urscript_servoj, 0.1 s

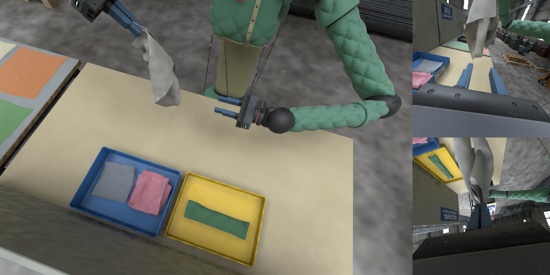R joints 81 60 -52 117 124 -77 -28, 638 -196 529, 1 74 -67, -100 1 0, 3. L joints 46 53 -55 123 132 -34 -62, 618 34 287, -1 -100 -7, -100 1 0, 38. Torso joints 719. Base. Camera 988 84 847, -39 -9 -92, -31 95 4
servoj([1.4172, 1.0518, -0.9080, 2.0413, 2.1606, -1.3362, -0.4973]) # right
rq_move(249) # right
servoj([0.8062, 0.9177, -0.9593, 2.1552, 2.3003, -0.5884, -1.0855]) # left
rq_move(168) # left
set_torso([0.719])
set_base([0.000, 0.000, 0.0000])

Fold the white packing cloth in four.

rq_move(255) # right
set_base([0.000, 0.000, 0.0002])
